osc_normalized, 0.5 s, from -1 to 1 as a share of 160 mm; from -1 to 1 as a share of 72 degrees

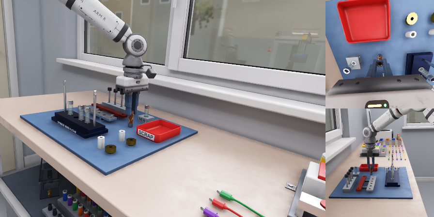R 588 -334 70, 1 0 -100, -100 2 -1, 17. Base. Camera 68 -847 284, 78 57 -26, 61 -79 10

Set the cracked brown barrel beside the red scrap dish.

[-0.002, 0.001, 0.002, 0.000, 0.000, 0.000, 0.38, 0.000, 0.000, 0.000]
